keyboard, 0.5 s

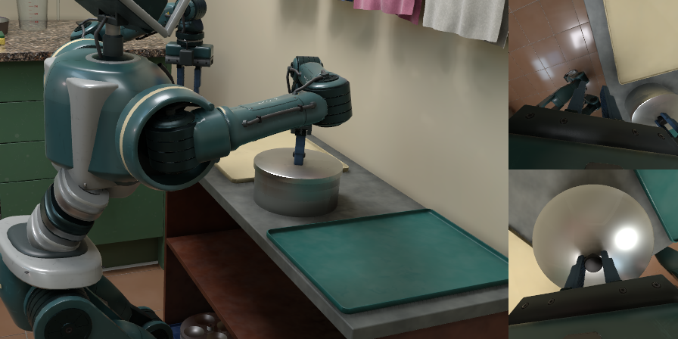R 139 571 1641, 0 100 0, -10 0 -100, 29. L -135 471 1796, 1 100 0, 99 -1 -12, 27. Base. Camera 1441, 2 35 94, 100 -6 0

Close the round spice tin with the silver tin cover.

R> f25 x28
